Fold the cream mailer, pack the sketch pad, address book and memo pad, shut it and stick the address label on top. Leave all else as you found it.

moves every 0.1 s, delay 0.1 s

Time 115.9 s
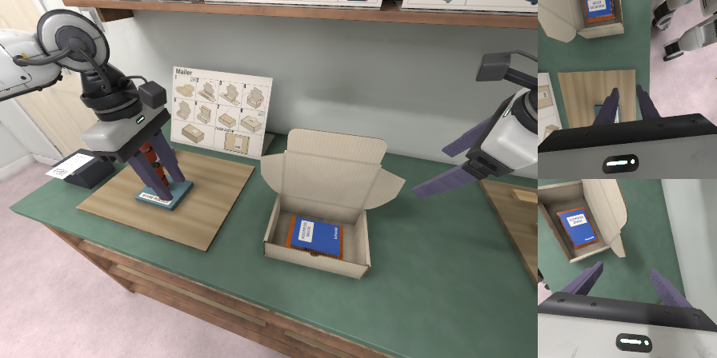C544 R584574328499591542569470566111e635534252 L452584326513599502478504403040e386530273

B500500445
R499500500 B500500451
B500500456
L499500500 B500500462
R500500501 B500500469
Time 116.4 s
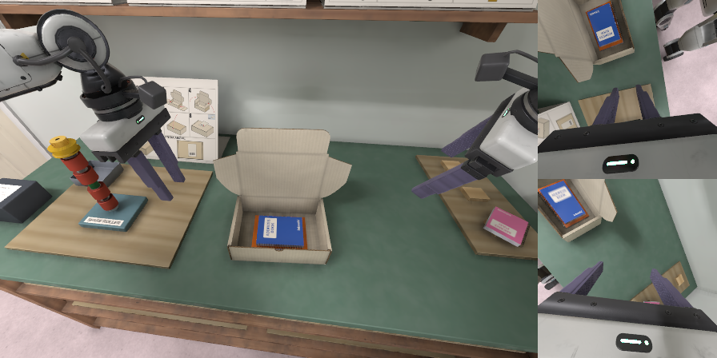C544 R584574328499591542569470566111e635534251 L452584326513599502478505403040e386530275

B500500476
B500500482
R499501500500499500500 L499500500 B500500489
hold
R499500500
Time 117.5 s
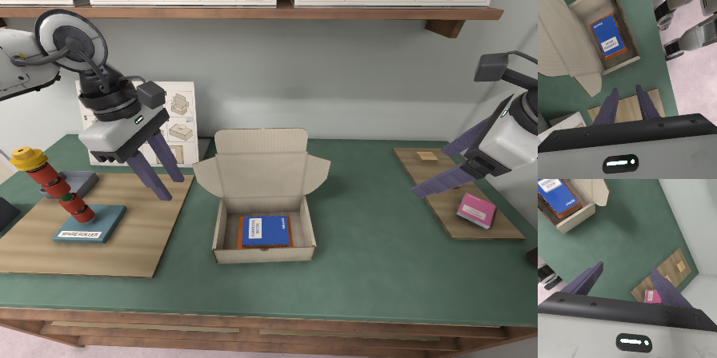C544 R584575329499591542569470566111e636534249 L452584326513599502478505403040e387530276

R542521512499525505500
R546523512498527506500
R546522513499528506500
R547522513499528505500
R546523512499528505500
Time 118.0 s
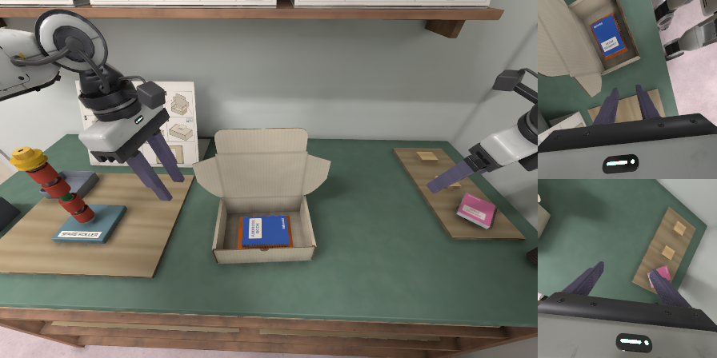C544 R608586336508592538595481525108e637537245 L452584326513599502478505403040e387530276

R546523513499528506500
R546523513499527506500
R546522513499527505500
R545522512499528505500e494500517 Le500500500
R544523512499528505500
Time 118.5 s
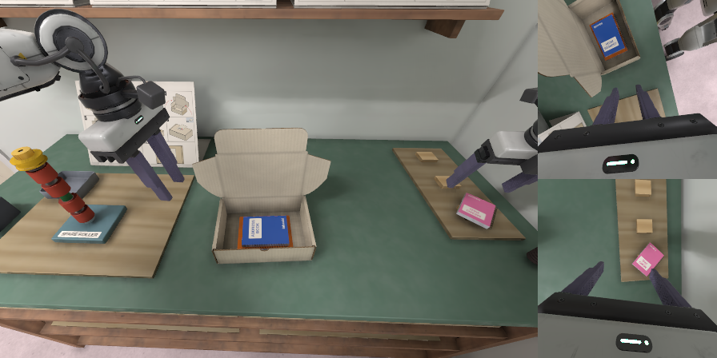C544 R633599342515595528596492474108e636539250 L452584326513599502478505403040e387530276

R543522512499527505500
R537524511499524505500
R529524509500519503500
R516524506500510501500
R506522503
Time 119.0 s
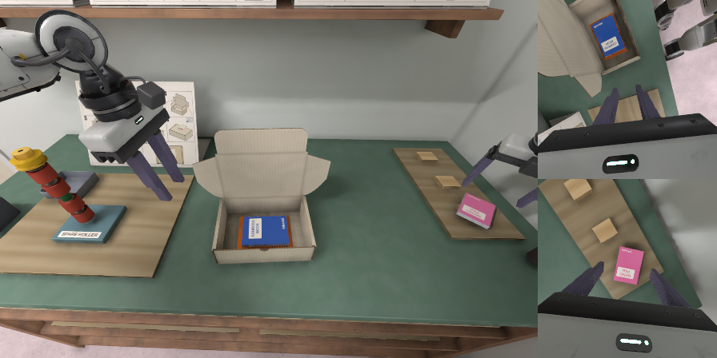C544 R655612348516597518574500433108e631542262 L452584326513599502478505403040e387530276

R501513501
hold
hold
hold
R500512499500501500500
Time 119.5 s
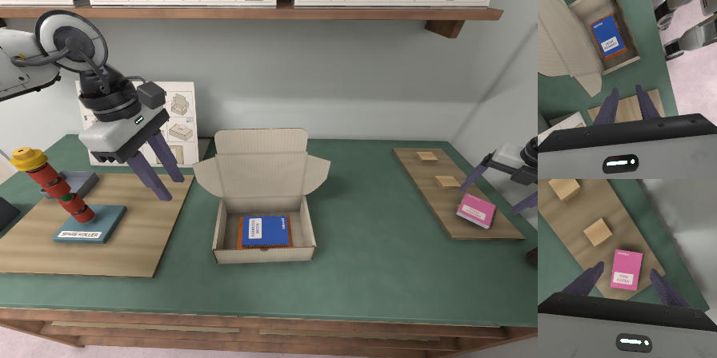C544 R657618348517597517572500431108e630544264 L452584326513599502478505403040e387530276

R501524498
R501527499
R501522499
R500512500
hold
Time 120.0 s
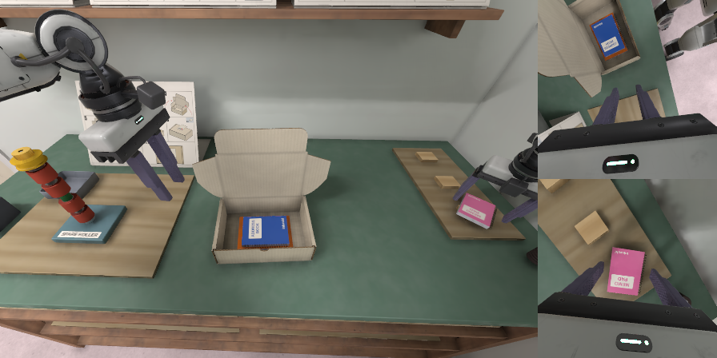C544 R657628348517597517572500430108e629547265 L452584326513599502478505403040e387530276

R499500500
R500500499500500500460
R501500500500500500460
R500500500500500500460
hold
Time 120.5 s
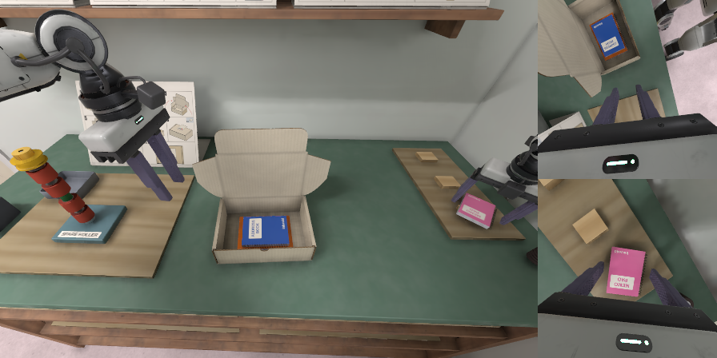C544 R657630348517597517572500430108e629548265 L452584326513599502478505403040e387530276

R500500500500500500460
R500500500500500500468
hold
hold
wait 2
R500486500 L489500495500503500500
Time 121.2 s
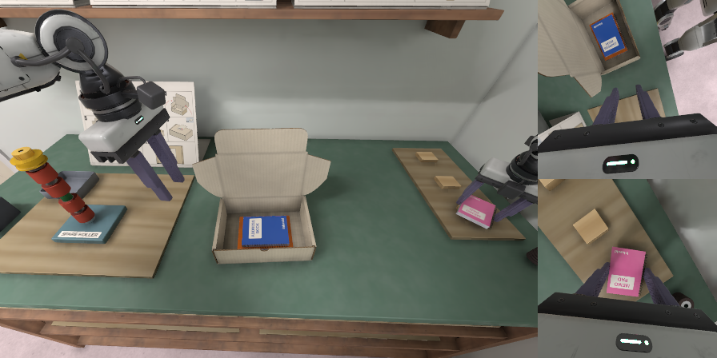C544 R657630348517597517572500430079e629548265 L452584326513599502478505403040e387530276

R498473500500499500500 L478500489500506500500
R487467499500495500500 L475500488500506499500
R474471497500491500500 L480500490500505500500
R459483496500485500500 L489500495
R448495494499480501500 L496500498
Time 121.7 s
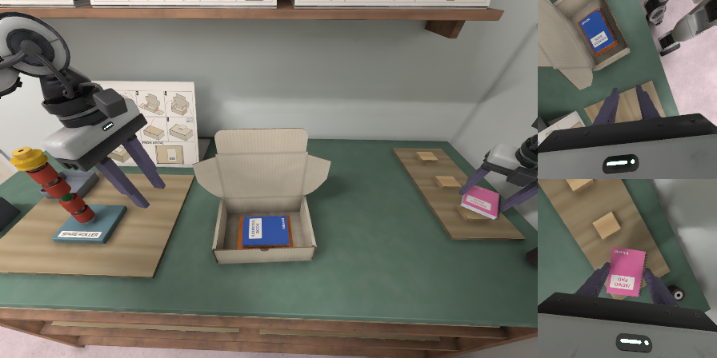C544 R649616347516597519578500438079e631544261 L442584322514599501470505405040e381532269

R442500493499481501500e504497492 L500500500499500500500
R441499492499484501500e502496497
R441498492500487501500e500497501 L500500500
R442499492499490501500
R442498491499493501500
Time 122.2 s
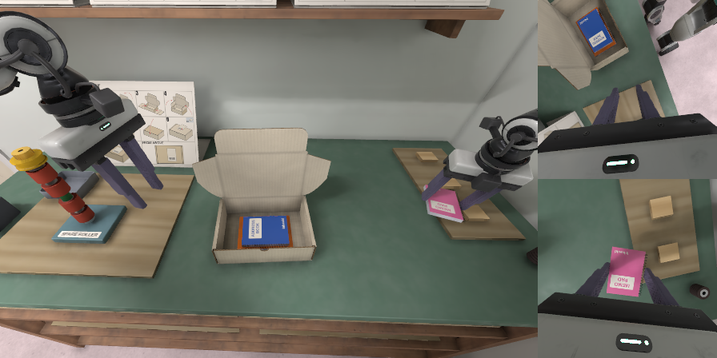C544 R617615343509597523594499465079e633542256 L441584321514599500470504405040e380532269

R441498491499494501500
R442497491499495501500
R442497491499495501500
R443497491500495501500e487497523
R443496492500496501500
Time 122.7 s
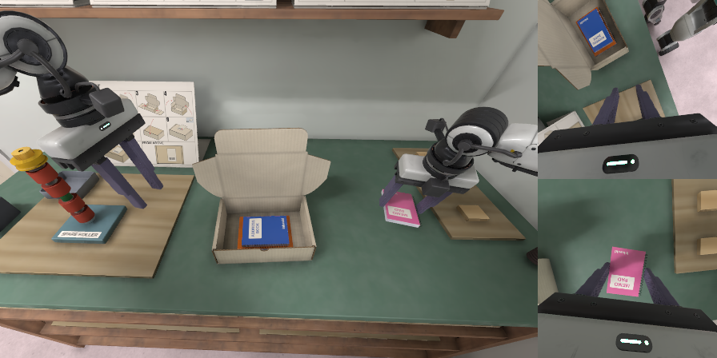C544 R585614338506597522597500475079e630542264 L441584321514599500470504405040e380532269

R442496492499496501500 L500500500
R442497492499495500500
R442497493500494500500
R442496494500495501500
R443496495500495501500
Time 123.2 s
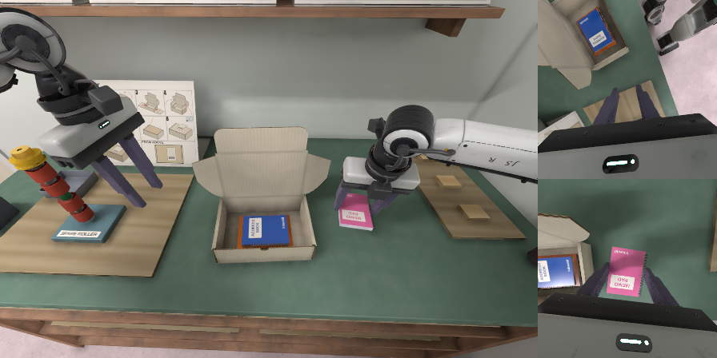C544 R553611334504597522599500484079e618541280 L441584321514599500470504405040e381531269

R443497495500494500500
R442497496501494500500e460496527
R442496498501494501500
R442496499501493501500
R443497499501493500500
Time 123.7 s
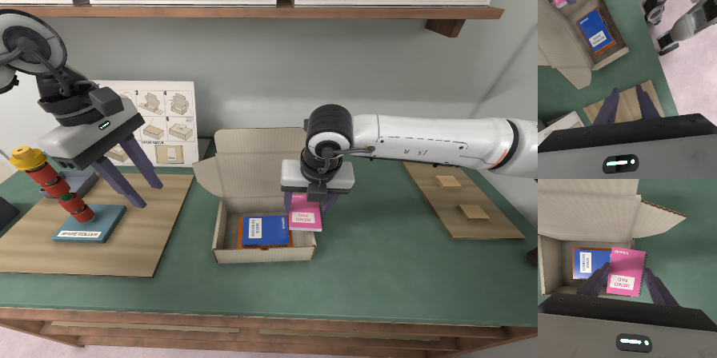C544 R522609332501597523600500494079e596541296 L441584321514599500470504405040e381531269

R448498499501494500500
R456501499501495501500
R472509500501496501500
R488516500
R497512500
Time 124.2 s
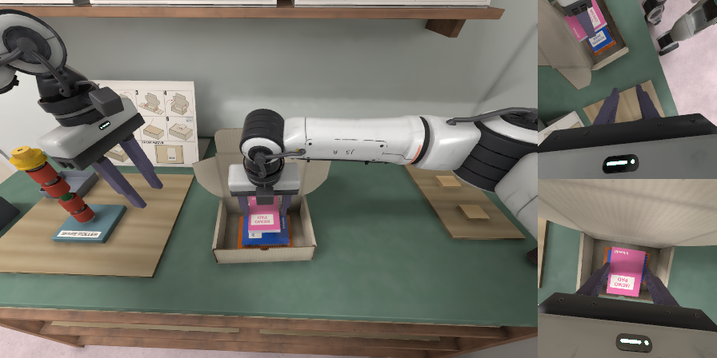C544 R499612332500597524600499504079e574542302 L442584321514599500470504405040e381532269

R499504500
hold
hold
R500512500
R500525501
R500529500
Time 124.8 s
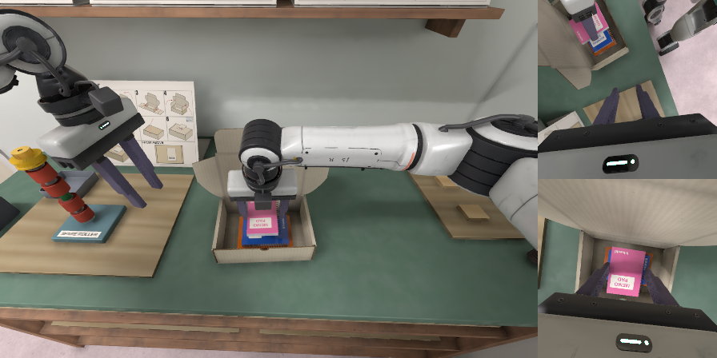C544 R498616332499597525600500504079e573545302 L441584321514599500470504405040e380532269

R500526501
R500521500
R500516500500500500515
R500508500
hold
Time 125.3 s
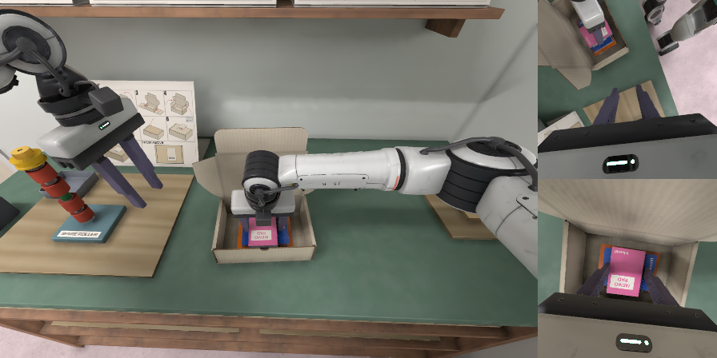C544 R498629332499597524600500504079e572552302 L441584321514599500470504405040e380532269

hold
R500501500
hold
hold
hold
R500487500 L504500512499495498500
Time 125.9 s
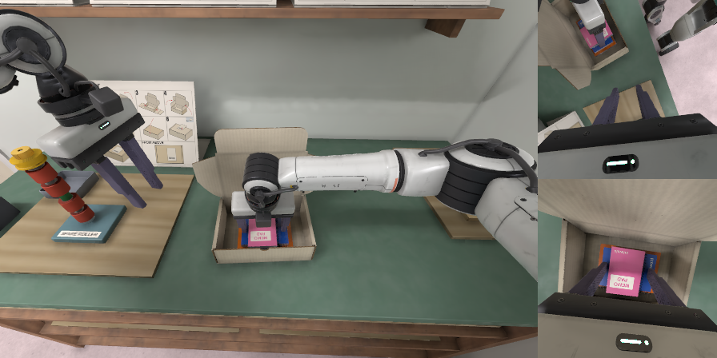C544 R498629332499597524600500504094e572552302 L441584321514599500470504405040e380532269

R500473500 L509500526498490495500
R502462502 L514500538497486493500
R505458502499498500460 L516501544496483492500
R514456505498489499460 L516503544496483493500e524500523
R523456507497480497460 L514505539498485494500
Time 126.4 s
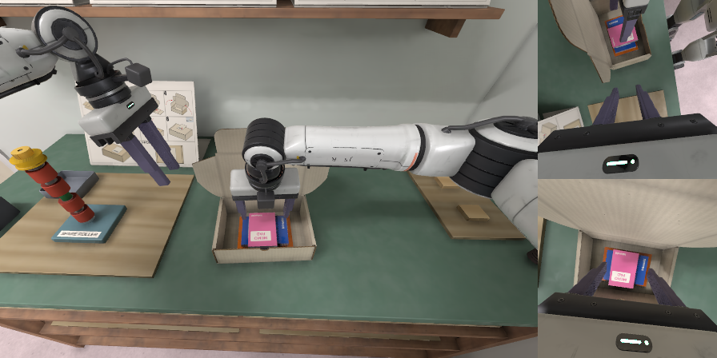C544 R500612332498597524600500507094e574545302 L448584339525597498493500400040e388533277

R530457510497475496500 L510510528499491496500
R532458510496474496500 L506514517
R532459511496473497465 L503510508
R531461511496473497500
R529466510496473496500
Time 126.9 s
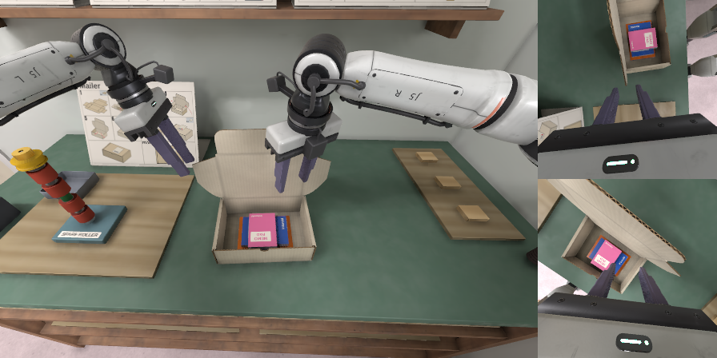C544 R517589338494599516585496553054e588533298 L452590350530596499503498400040e397535285

R526471510497473496500
R522475511497473496500
R520479511497473496500
R516485511497473496500
R513492512497473496500
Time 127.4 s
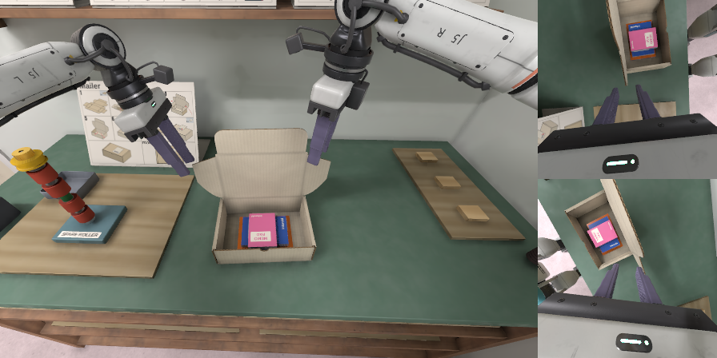C544 R529575343494600508552496586040e592527296 L452590350529596500503499400040e396535284

R508497511497473496500 L500500501
R505501510497473496500
R505503510498477497500 L500500500
R504506510498483498500
R503511511499490499500
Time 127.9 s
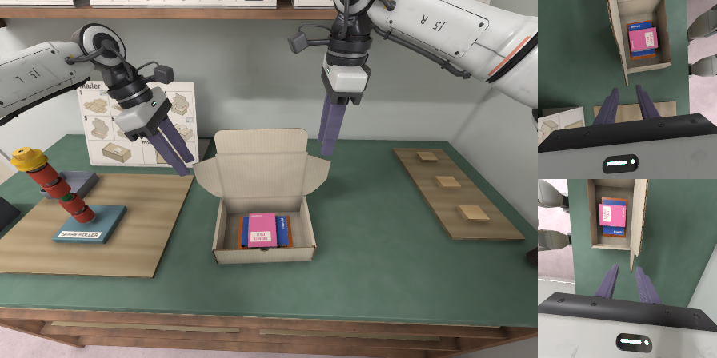C544 R534574349499600499502501600040e586526298 L452590350529596500503499400040e396535285

R501514511
R500509507
R500503502
hold
hold
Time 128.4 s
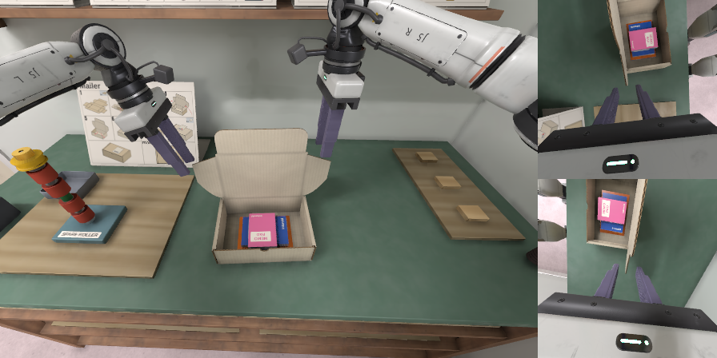C544 R534578353500600499496501600040e583528299 L452590350529596500503499400040e396535285

R500510500 L503509500
R500520500 L506519500
R500525500 L508524500
R500525500 L508524500
R501521500499500500500 L507521500
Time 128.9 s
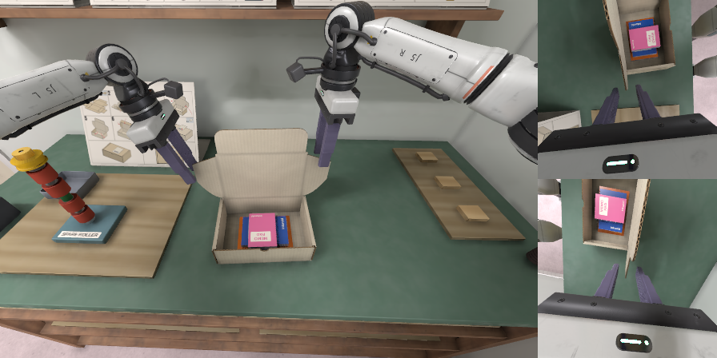C544 R534587353500600499496501600040e584531299 L454598350529596499503498400040e397538285

R501517500 L505516500499500500500
R500510500 L503509500
L501503500500500500500
hold
R500499500500501500460 L500500500500500500460
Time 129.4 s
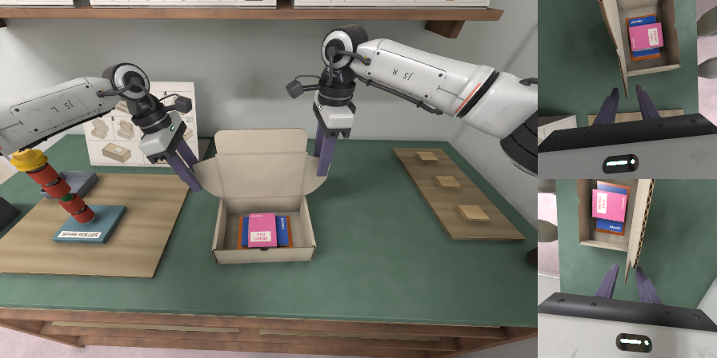C544 R534593353500600498496502600040e585535300 L456603350529596499503498400040e398541286

hold
R500500500500500500500
hold
hold
hold
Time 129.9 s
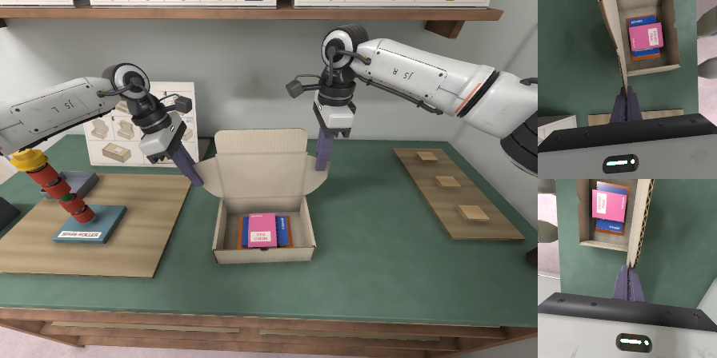C544 R534593353500600498496502600002e585535300 L456603350529596499503498400002e398541286

hold
hold
R500500498500507500500 L500500496500493500500
R500500495501514500500 L501500492500485500500
R499500493501521499500 L502500489500478501500
R498500492500527499500 L504500487500473501500
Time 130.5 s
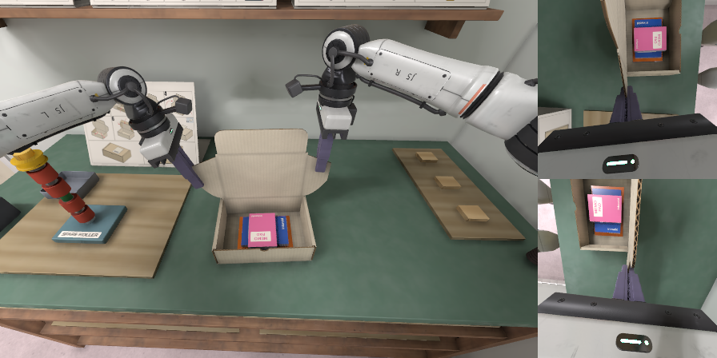C544 R534593351500600499511501599002e586535299 L457603348529596504519499402002e395541284

R497501491500532499500 L506501486500470500500
R496501490500534499500 L508501485500467500500e491493492
R494501490500535499500 L511501486500466500500e497491497
R493501491500535500500e500496500 L512501487499466500500
R492502492500535500500 L514502489500466500500
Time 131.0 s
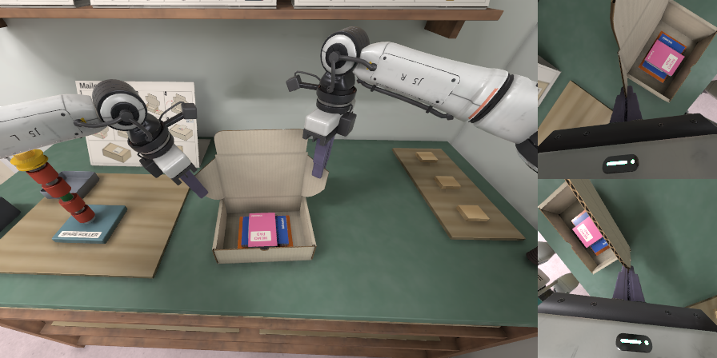C544 R532593346500600500566500575002e589535299 L461603340520596521572500431002e389537278

R492502492501534500500 L515502490501467500500
R491502493502533500500 L516503492502468499500
R491503494502533501500 L516503494502468499500
R491503495503531501500 L516503495502470499500
R492503494504527502500 L514504496504474498500
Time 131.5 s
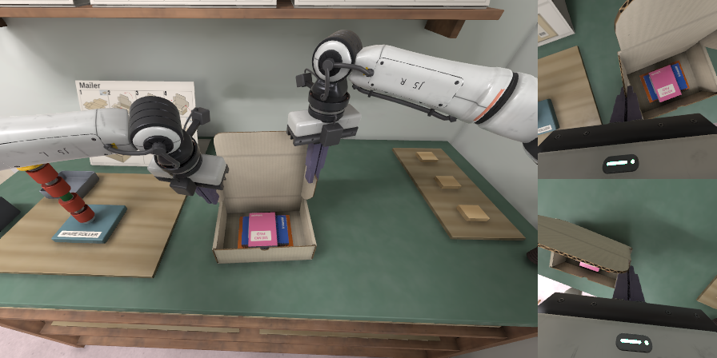C544 R527593342500600505598499521002e590534298 L468604335504594534599501486002e395535284

R494505492508520502500 L511507495508480498500
R497508488513514502500 L508510494513487499500
R499511485518507502500 L504513492517493500500
R501513484520502501500e512503493 L501515492520498500500e503513502
R502515484520499500500e516506492 L500516493520502501500
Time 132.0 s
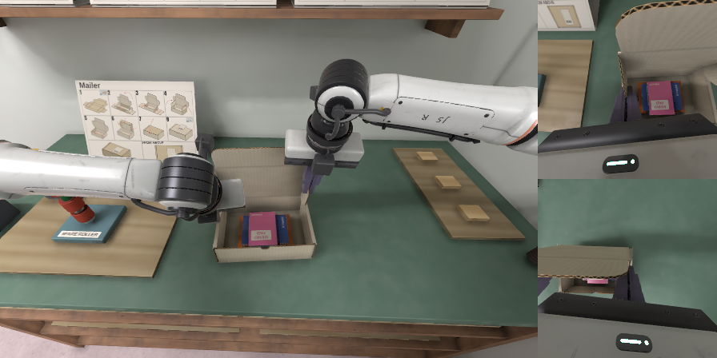C544 R525597336499595530600503494002e597535295 L472608332494582557599497514002e402539289

R503515485518497499500e512510494 L499515493518504503500
R503513488516494496500 L497514494515506504500
R503511491512492495518 L496511496511508505500e503503501
R502506495506495496500 L497507498505506504500
L499504499500502501500
